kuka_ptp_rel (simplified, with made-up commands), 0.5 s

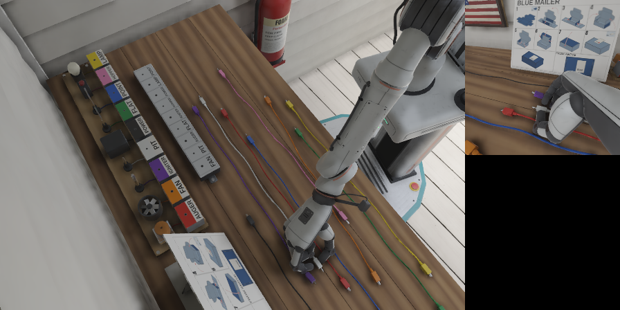R joints -32 39 117 -17 -31 69, 549 427 -2, -9 55 -83, 98 18 1, 8, tips 25 46 154, 25 88 156, 9 62 106, -14 57 94, -30 55 85. Torso joints 582. Base. Camera 843 574 1119, -15 -44 -89, -94 34 0

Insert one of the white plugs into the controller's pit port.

GRIP(1.3)
SET_thumb({thumb_x -0.3, thumb_y 4.5, thumb_z -0.5})
SET_index({index_x 0.4, index_y -4.3, index_z -0.4})
